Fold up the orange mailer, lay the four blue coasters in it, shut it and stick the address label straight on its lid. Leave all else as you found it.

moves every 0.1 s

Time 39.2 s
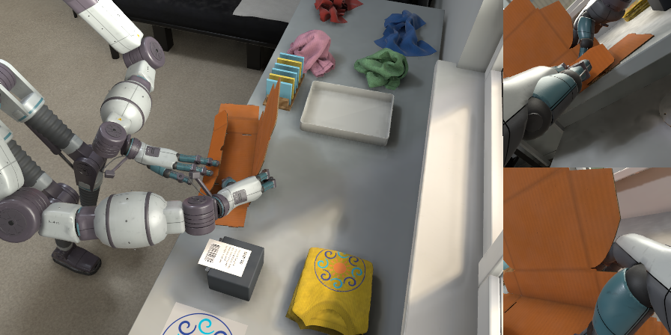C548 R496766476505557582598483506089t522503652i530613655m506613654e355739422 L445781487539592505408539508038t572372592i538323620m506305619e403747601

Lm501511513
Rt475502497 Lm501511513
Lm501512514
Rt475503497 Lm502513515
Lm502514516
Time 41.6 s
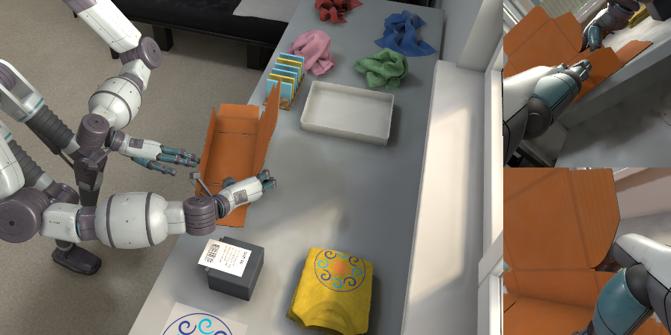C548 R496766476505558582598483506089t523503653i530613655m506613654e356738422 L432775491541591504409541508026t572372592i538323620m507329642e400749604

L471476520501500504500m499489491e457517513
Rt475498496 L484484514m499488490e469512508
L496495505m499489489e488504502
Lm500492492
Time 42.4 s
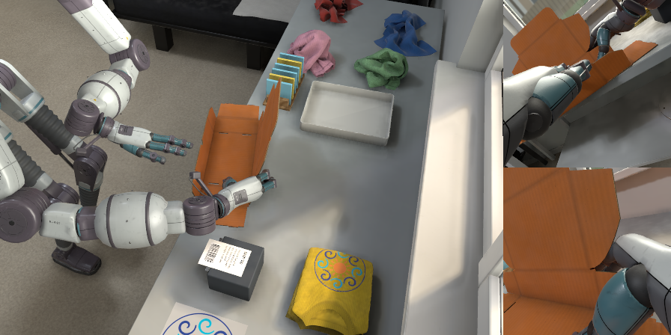C548 R496766476505558582598483506090t523503653i530613655m506613654e356738422 L425769496538592505408538509035t572372592i538323620m507311626e388753608

Lt524525516i497513514m500509509
Lt525560538i495524522m499529521
Lt497594555i494535526m499543523
Rt477498496 Lt443610548i495533520m499541516
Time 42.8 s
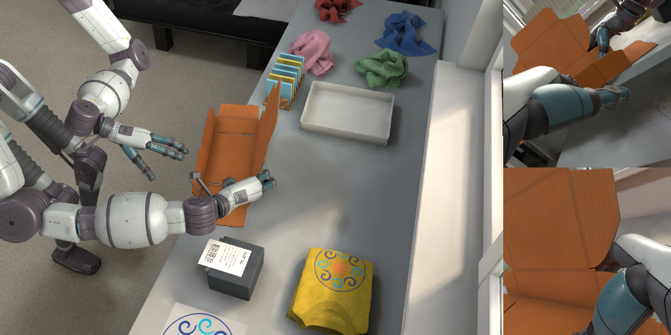C548 R496766476505558582598483506090t523503653i530613655m506613654e356738422 L425769496538592505408538509074t591444639i532352645m506346649e388753608

Lt427587525m500527509
Lt449548505i499512505m500517504
Lt475521496i500505502
Lt490503499i500503501
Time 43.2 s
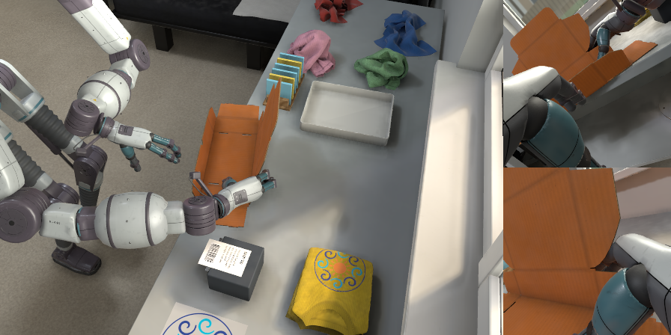C548 R496766476505558581598483506090t524503653i530613655m506613654e356738422 L425769496538592505408538509119t526511653i530370653m506369655e388753608

Rt476499497 L508495502500500502500t494496500i500504501m500506500e494502501
Rt476500497 L519486506499500504500t497493501i500507501m500506500e491503503
L527479509499500506500i500507501e500499505
L530477510499501507500t499496500i500506500m500505500e512494505
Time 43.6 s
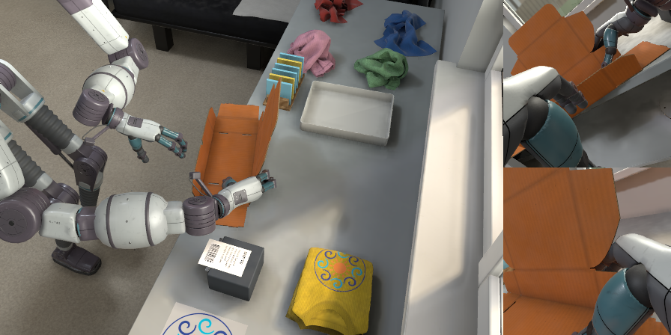C548 R496766476505558581598483506089t524503653i530613655m506613654e356739422 L433762499532595504406532509108t522505654i530378655m506375654e387754609

L531477510499501506500t500497500i500505500m500505500e518492504
L530478510499500506500t500497500i500505500m500505500e518492504
L529477510499500506500t500497500i500505500m500505500e519491502
L529477509498500507500t500497500i500505500m500505500e519491501
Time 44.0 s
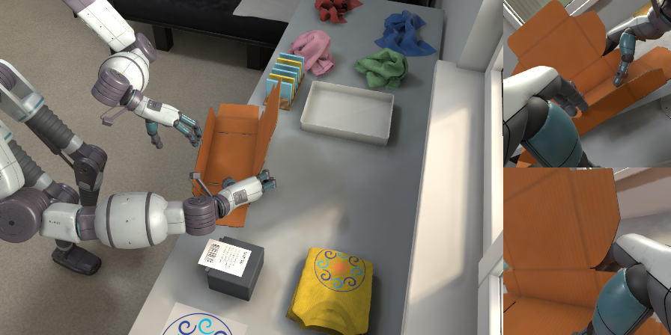C548 R496766476505558581598483506089t524503653i530613655m506613654e356738422 L444752503523597502403523509098t522501654i530384655m506381654e395750610

L529478509499500507500t500497500i500505500m500505500
Rt475500496 L530478510499501506500t500497500i500505500m500505500
L531480510499500507500i500505500m500505500
L532485510499498508500t500498499i500505500m500505500
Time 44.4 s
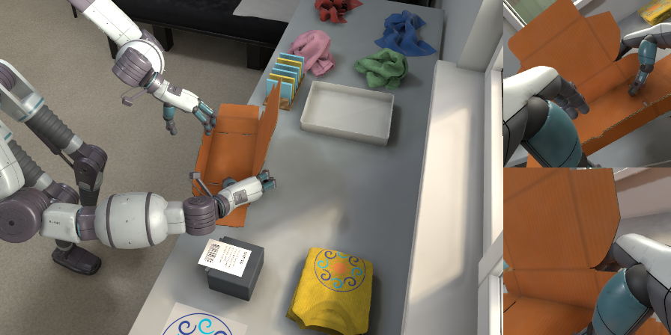C548 R496766476505558581598483506089t524503653i530613655m506613654e356738422 L456743507513599500401513508088t522497654i530390655m506387654e402746610

L528498508499496509500t500498499i500505500m500505500
L521514505500494509500t500497500i500505500m500505500e504499495
L514522502500494507500t500495500i500505500m500505500
L508522500500496504500t500494500i500505500m500505500
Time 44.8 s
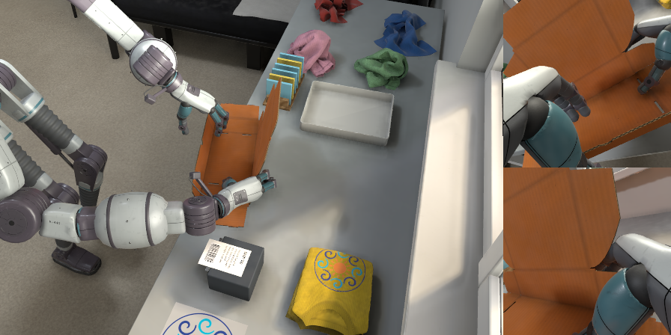C548 R496766476505558581598483506090t524503653i530613655m506613654e356738422 L463748509501600500400501501078t522493653i530397655m506393654e404746607

L504521500i500505500m500505500
Rt474501497 L503520500t500495500i500505500m500505500
L502519500t500495500i500505500m500505500
L502518499500500501500t500495500i500505500m500505500
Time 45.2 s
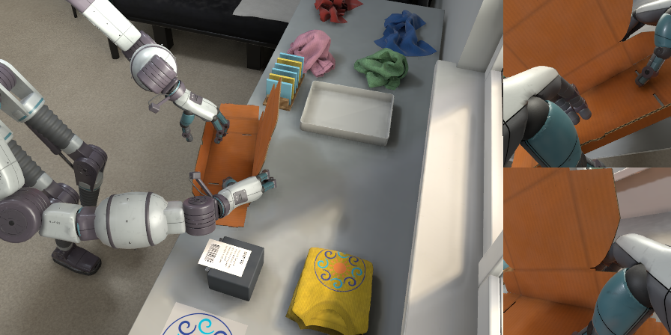C548 R496766476505558581598483506089t524503653i530613655m506613654e356738422 L463756509501600500400501500065t522487653i530403655m506399655e401747609

L501518499t500495500i500505500m500505500
L501518499t500495500i500505500m500505500
Rt474500496 L502514500t500495500i500505500m500505500e497500505
L503507500t500496500i500505500m500505500
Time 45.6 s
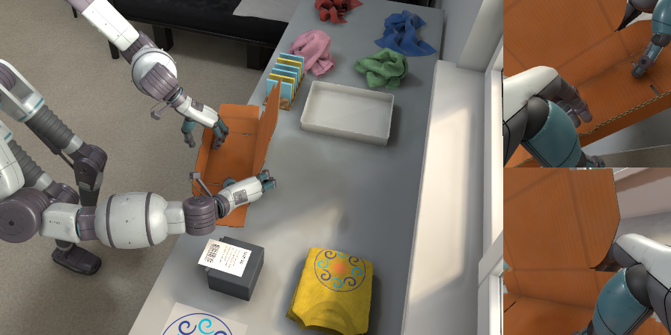C548 R496766476505558582598483506089t523504654i530613655m506613654e356738422 L463762509500600500400500500054t522481653i529409655m506406655e399748610

Rt474499496 L503502499t500496500i500505500m500505500
Lt500496500i500505500m500505500
L503501499t500496500i500505500m500505500
Lt500496500i500505500m500505500
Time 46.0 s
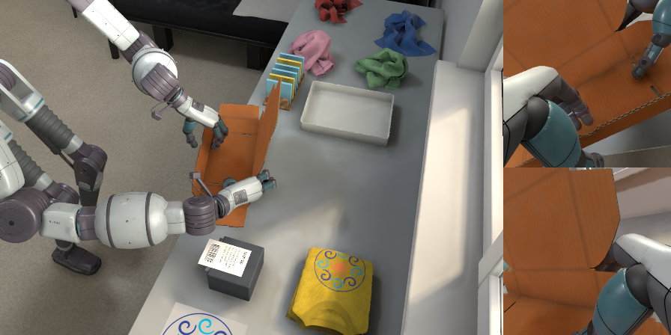C548 R496766476505558582598483506089t523503654i530613655m506613654e356738422 L464762509500600500400500500043t522477653i529415655m506412655e399748610

Rt475499496 L503502499t500496500i500505500m500505500
L503502499t500495500i500505500m500505500
Rt475498496 L503501499t500495500i500505500m500505500
L503501499t500495500i500505500m500505500
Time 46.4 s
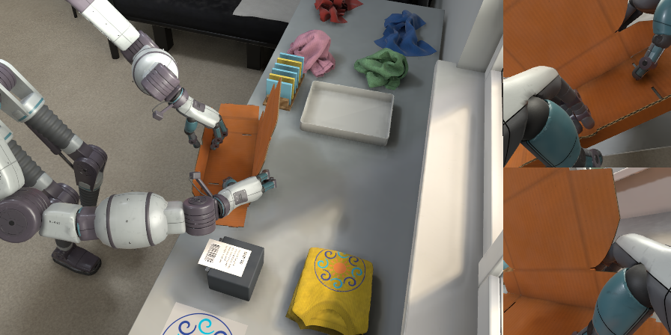C548 R496766476505558582598483506089t524503653i530613655m506613654e356738422 L465762509500600500400500500031t522471653i529421655m506418655e399748610

L503501499t499495500i500505500m500505500
L503501500t499495500i500505500m500505500
L503501500t500495500i500505500m500505500
L503502499t500495500i500505500m500505500
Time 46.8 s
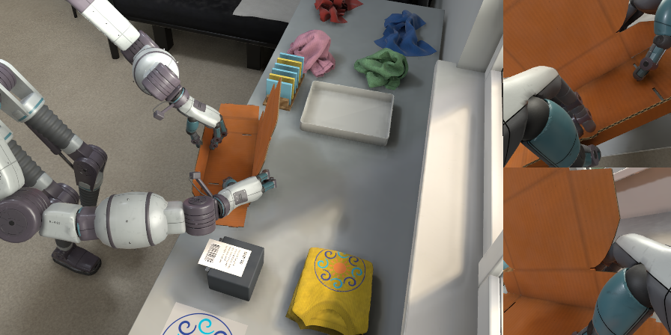C548 R496766476505558582598483506089t524503653i530613655m506613654e356738422 L465762509500600500400500500020t521466653i529427655m506424655e399748610

Rt475497495 L503502499t500495500i500506500m500505500
Lt500495500i500506500m500505500
L503501500t500495500i500506500m500505500
Rt475498496 L503501499t500499500m500505500
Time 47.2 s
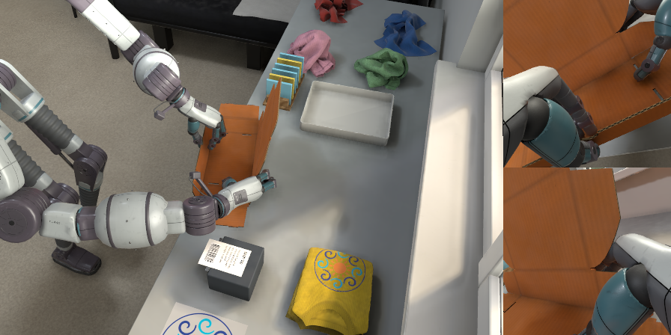C548 R496766476505558582598483506090t523502653i530613655m506613654e356738422 L466762509500600500400500500009t522461654i529434655m506430655e400748610

Rt475499496 L503502499t500501500m500505500
Rt475500496 Lt500496499i500503499m500501499
Rt474500496i500501500 Lt501488497i500507497m500501498
Rt474501496 Lt502480494i500511495m500503497
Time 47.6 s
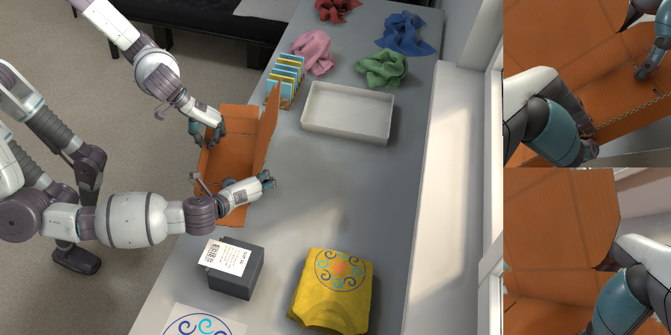C548 R496766476505558582598483506090t523503653i530613655m506613654e356738422 L466762509500600500400500500001t522458653i529439654m506434653e400748610

Rt474502496 Lt502478493i500512495m500505498
hold
L502501499i499514495
Rt473502496 L503502499i498514494m500504498
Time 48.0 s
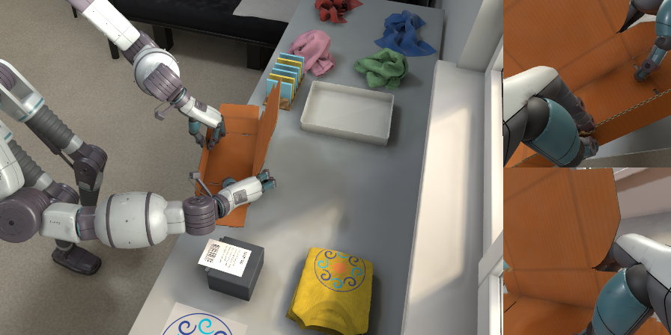C548 R496766476505558582598483506090t523503653i530614655m506613654e355738422 L466762509500600500400500500000t522456652i531439654m506435653e400748610

Rt473503496 L503503499
Lt502481493
Rt473503496i500499500 L502503499
hold
R500511500t485506499i500498500m500498500
R500504500t495508500i500495500m500495500
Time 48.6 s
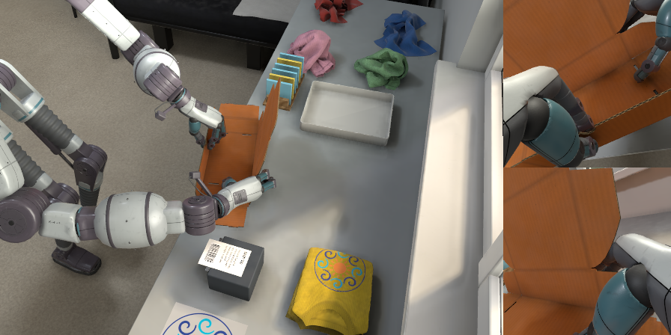C548 R496766476505558582598483506089t523504653i530613655m506613654e355738422 L466762509500600500400500500000t521456652i529439654m506436653e400748609

R499495498498500496500t497511500i500492500m500491500
R497487488498505498500t498513500i500490500m500490500
R493483477499510501500t500512500i500489500m500489500e478494477 L501502500
R487484464499516505500t501508500i500489500m500490500e469490469 L503500501501502500500
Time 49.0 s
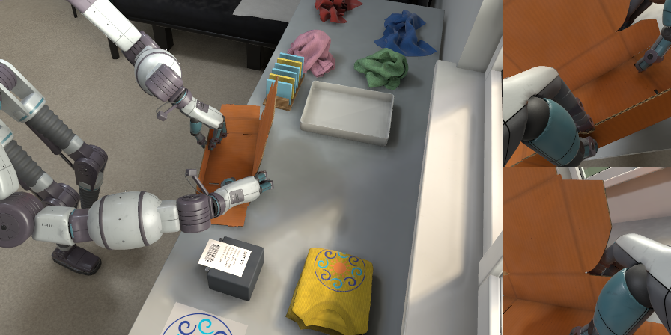C548 R495762471511560580599483499065t521517653i530602655m506601654e350737417 L467762509500600500400500500000t521456652i529439654m506436653e400748609

R484487457498519508500t501508500i500494500m500497500e465488468 L506500502501504499500
R484489454498521509500t502519497i500487498m500494498e464489472 L508500502500506499500
R482490456498521509500t502527495i500483497m500491498e465492479 L508501503500507500500
R472490466497519508500t501518496i500487498m500493498e460497485 L509501503500507500500
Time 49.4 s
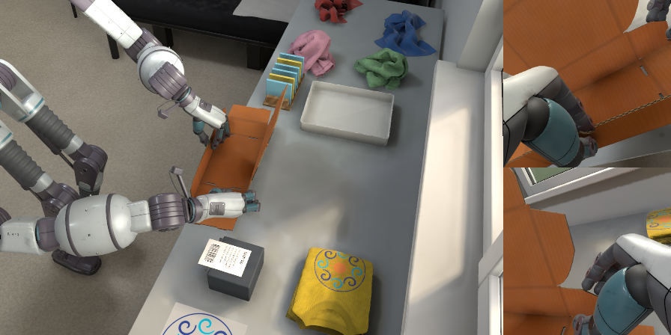C548 R488756452525564573595495471034t523536651i530587653m506593653e336733405 L470762509500600500400500508000t521456652i529439654m506435653e402746612

R460491479497515507500t499486502i500507501m500502501 L510501503500506500500
R451496499497509505500i500512502m500505502 L509501503500506500500
R447498514 L510501503500506500500
R446501523498500501500 L509501503499507500500
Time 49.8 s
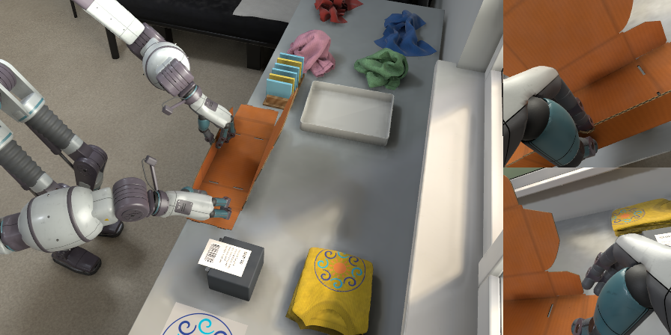C548 R469754449532568566590500456049t522524653i530593654m506594654e316733403 L474762511500600500401500517000t521456652i529439654m506435653e404743616

R447501525498499501500 L509501503499507500500
R453503524 L509501503500507500500
R460505524499499502500 L509501502500506500500
R468507523 L509501502500506500500
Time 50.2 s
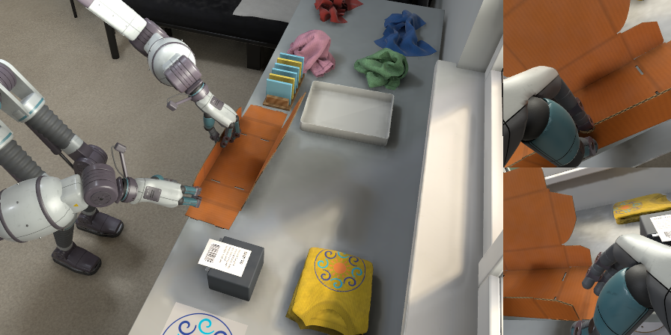C548 R450754459531570564590500456052t521522653i530594654m506594655e299734405 L477762511500600500404500527000t521456652i529439654m506435653e407741619

R473508522 L509502503500506500500
R476509522 L507506502500505500500
R479509520 L505509502500503500500
R487506513 L502510501
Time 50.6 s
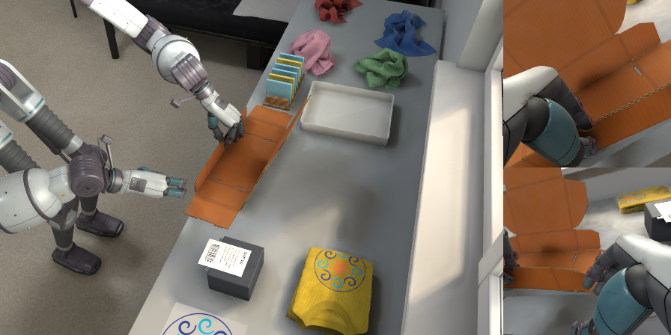C548 R439757468531571564590500457052t521522653i530594654m506594655e290736410 L480762512500600500406501534000t521455652i529439654m506436652e408739622

hold
hold
R502501500
hold
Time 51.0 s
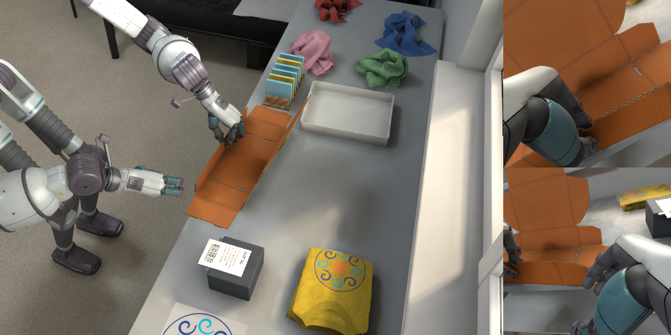C548 R438758469530571564590500457052t521522653i530594654m506594655e289737410 L480762512500600499406501534000t522455652i529438654m506436652e408739622

hold
R510507513500499500500 L500509502501499500500
R520512524500497500500 L501509501501498500500
R532511517 L501509501
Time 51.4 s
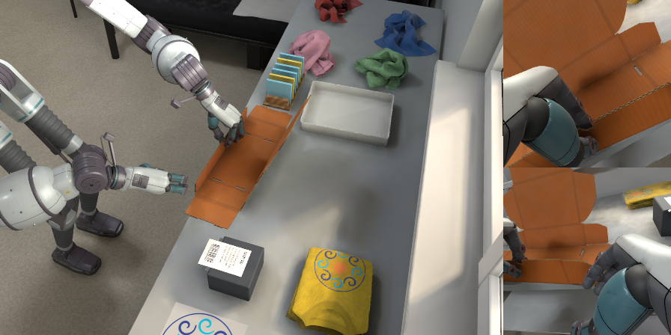C548 R441760474529570565591500459052t521522653i530594654m506594655e293740414 L480762512501600500405501533000t522455652i529438654m506435653e408739621

R541505501 L501509502500499501500
R543502495e540505502
R540501499e538505504
R534501510e534509511
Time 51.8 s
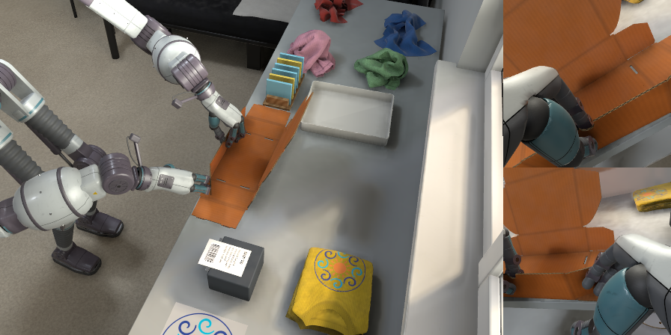C548 R458761474529570565591500459051t521522653i529592654m506594654e309743416 L481762512500600499405501532000t522455652i529438654m506436652e408739621

R528501519 L498509501
R519501526497500501500i501504501
R511500528494500502500i501504501
R506502526492500503500i501503501
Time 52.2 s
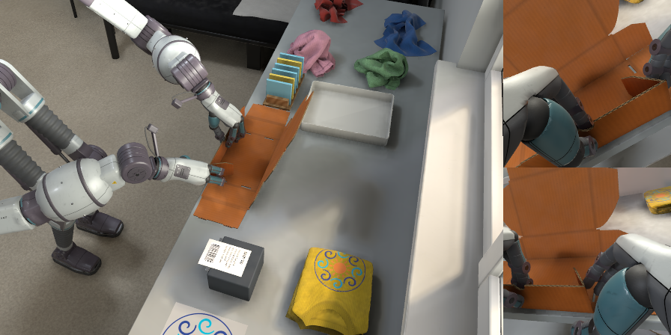C548 R466761483528573562591500459052t521522653i530595655m506594655e320748423 L481762512501600499405501532000t522455652i529438654m506436652e408739621

R504504520492500504500
R502505512
R502502504498500501500i500499500
Ri500498500
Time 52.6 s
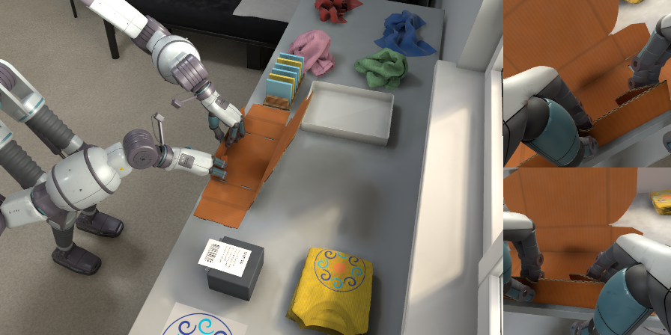C548 R467763488525579557591500459053t521522653i530597655m506594655e325750428 L481762512501600499405501532000t522455652i529438654m506436652e408739621

Ri500497500
Rt500501501i500499500m500498500
R502501501t500505500i500499499m500495500
R503501501t500508500m500491500
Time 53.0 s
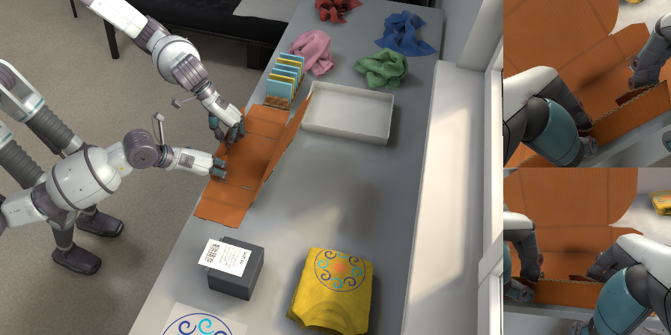C548 R467763488525579556591500459051t521523653i530596655m506592655e325750428 L481762512501600499405501532000t522455652i529438654m506436652e408739621

R503501501t500510500m500490500
R502501500t500510500m500489500
Rt500510500m500501499
Rt500503500m500499499
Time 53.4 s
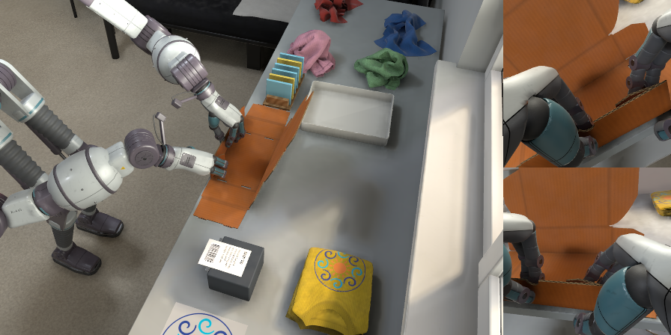C548 R468763489525579556591500459034t522535653i530595654m506584655e326750428 L481762512501600499405501532000t522455652i529438654m506436652e408739621

Rt500502499i500496500m500497499
Rt501510496i499489499m500491498
Rt502521492i499483497m501489496
Rt502520493i499485497m501490496
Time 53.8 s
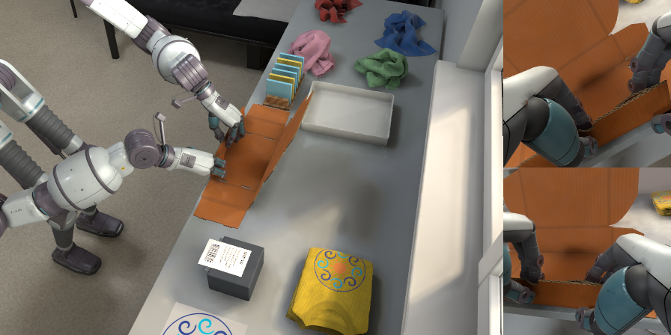C548 R468763489525579556591500459017t523546650i529585653m506581654e326750428 L481762512501600499405501532000t522455652i529438654m506436652e408739621

Rt502516495i500488497m501489497
Rt501508498i500492498m500490498
Rt500507498i500492498m500490498
Rt500508497i500491498m500489497
Rt501510497i500490498m500488497
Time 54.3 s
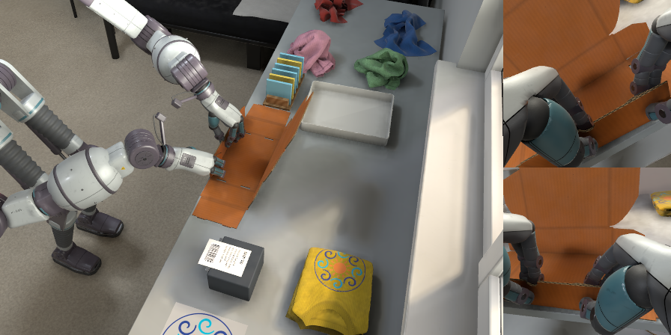C548 R468763488525579556591500459002t523555648i529578653m506577654e326750428 L480762512500600499405501532000t522455652i529438654m506436652e408739621

hold
Rm501488496
Rt501509497i500492498m501488496
Rt500506498i500494498m501489496
Rt500503499i500495499m500490497
Rt500502499i500497499m500493497
Rt500501500i500499500m500498499
Rt500501500i500501500m501500500
Rt500500499m500501500
Rt500499500i500501500
Rm500501500
Rt500497501i500503500m500502500
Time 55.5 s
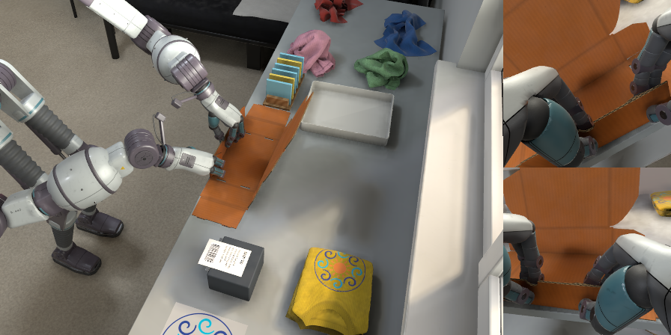C548 R468763488525579556591500459006t523553649i529580653m506579655e326750428 L480762512500600499405501532000t522455652i529438654m506436652e408739621

Rt500488502i500508500m500508499
Rt499480503i500515500m500511498
Rt499477503i500519500m500514498
Rt499479502i501521500m500511500
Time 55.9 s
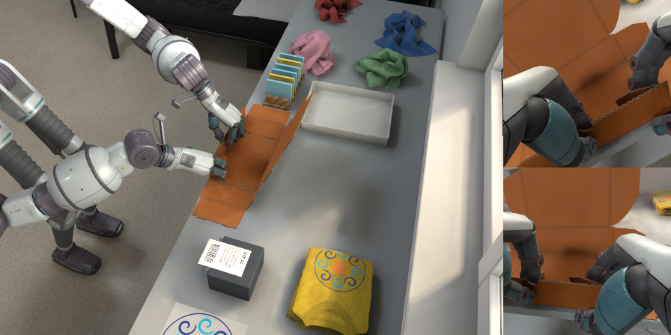C548 R468763489525579556591500459037t522536652i529595654m506590654e326750428 L480762512500600499405501532000t522455652i529438654m506436652e408739621

Rt499482502i501520500m500509501
hold
Ri500499500
R500501498t500497500i500493501
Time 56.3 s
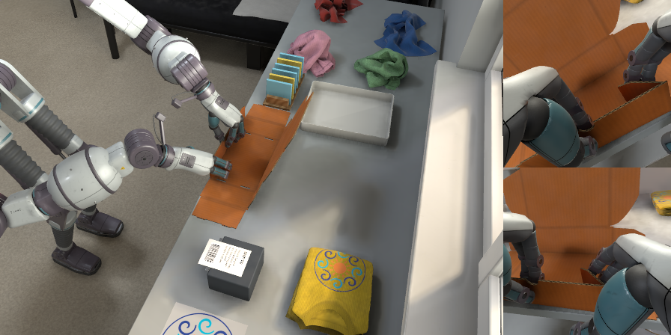C548 R468763489525579556591500459068t521518654i530614654m506599655e326750428 L481762512500600499405501532000t522455652i529438654m506436652e408739621

R495499486502500499500i500492501
R490497471505500498500i500494501
R489495460505500498500e477483468
R492494455504500498500i500499500
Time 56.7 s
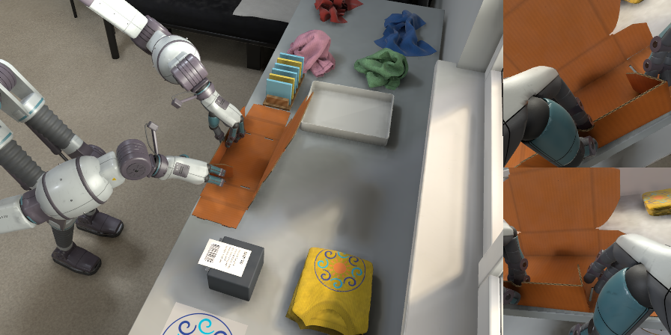C548 R464761479527575560591500459065t521517653i530605655m506599655e319746420 L481762512500600499405501532000t522455652i529438654m506436652e408739621

R499493450503500499500i500499500
R507493448
R522494451501500500500i500498500
R536499457501500500500i500497500
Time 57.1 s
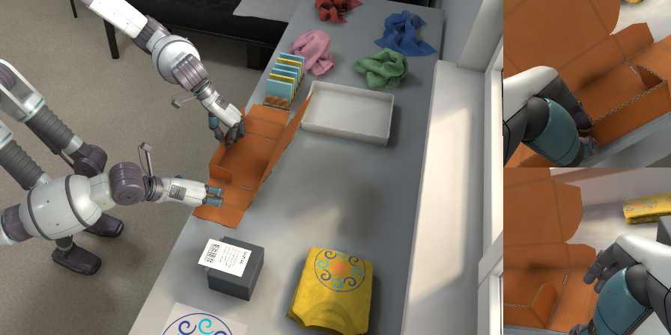C548 R467758458528573562591500459064t521517653i530604655m506599655e317737407 L480762512501600499405501532000t522455652i529438654m506436652e408739621

R546501464501500500500i500497500
R550503469501500500500i500497500
R552505474501500499500
R553506477501501499500i500498500
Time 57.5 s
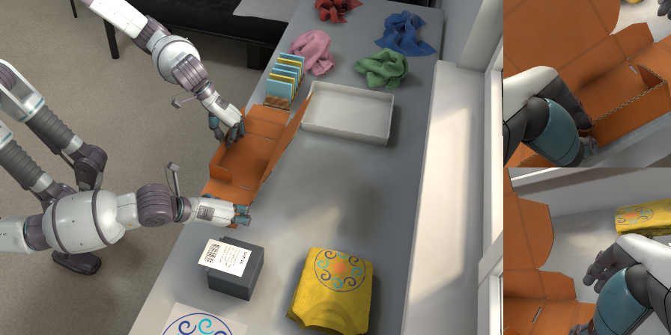C548 R487759444527572564592501460062t521517653i530600655m506599655e334733405 L481762512500600499405501532000t522455652i529438654m506436652e408739621

R554506480502501499500e547492508
R551507486502501498500
R537510507505501497500
R518512530507501497500
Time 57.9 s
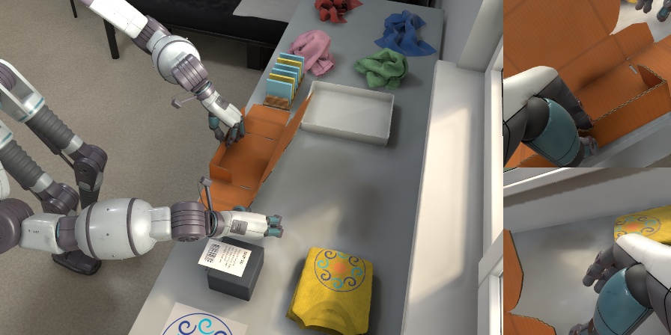C548 R507761440529568568592501460062t521517653i530599655m506599655e352731410 L481762512500600500405501532000t522455652i529438654m506436652e408739621

R494510537505501498500
R477504531
R473504531
R479502529
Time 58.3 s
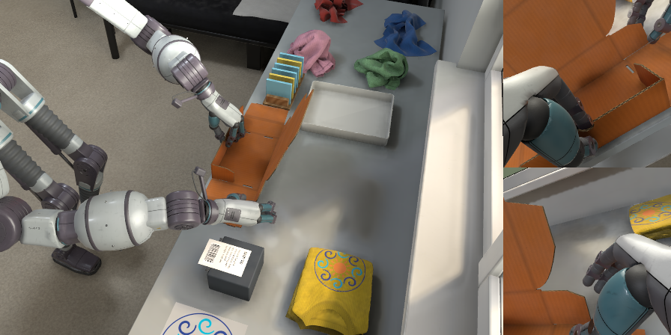C548 R501763453531564570591500459062t521517653i530599655m506599655e346737415 L481762513500600499405501532000t522455652i529438654m506436652e408739621

R490502530
R498502529
R506501524502499499500
R512502519504499498500
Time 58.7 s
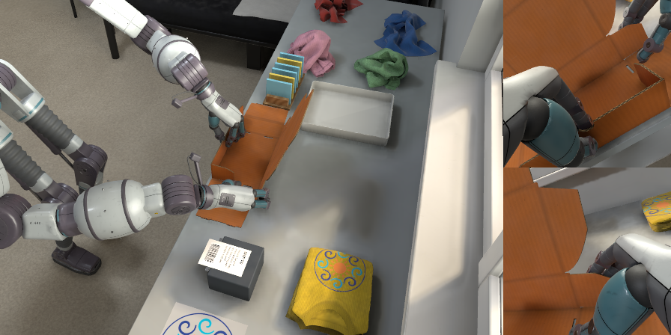C548 R499763465532563571591500459062t521517653i530599655m506599655e344741420 L481762513500600499405501532000t522455652i529438654m506436652e408739621

R517503516505500498500
R517503513505500498500
R512501508504500498500
hold
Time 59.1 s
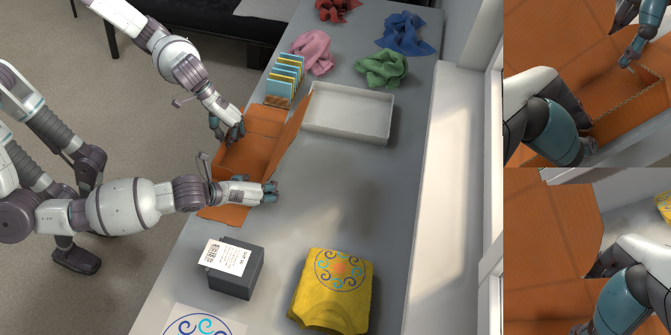C548 R505763471533557575591500460062t521517653i530599655m506599655e349742425 L481762512500600499405501532000t522455652i529438654m506436652e408739621

hold
hold
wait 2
R501502500
hold
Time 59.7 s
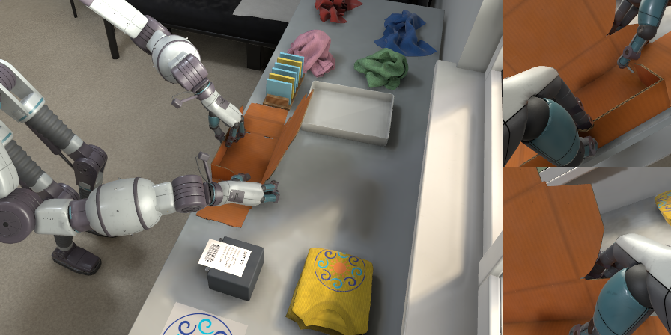C548 R505763471533557575591500459062t521517653i530599655m506599655e349743425 L481762512500600499405501532000t522455652i529438654m506436652e408739621

R501502500
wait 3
R500501500t500503500i500496500m500496500
R498502501t500507500i500493500m500493500
R498502502t500510500i500490500m500490500
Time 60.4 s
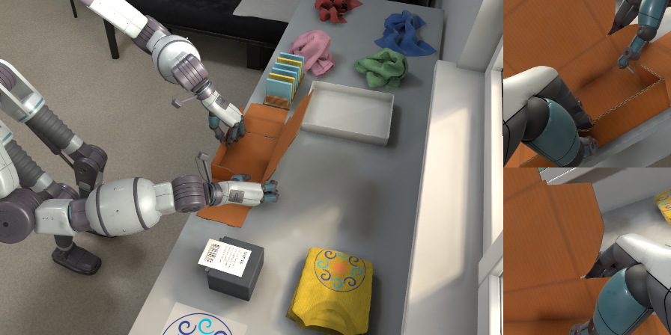C548 R504763471533557575591500459056t521519653i530596655m506596655e349743425 L481762512500600499405501532000t522455652i529438654m506436652e408739621

R498501502t500511500i500489500m500489500
R498500502t500510500i500489500m500489500
R497501501t500510500i500489500m500489500
R498501502501500500500t500510500i500499500m500494500
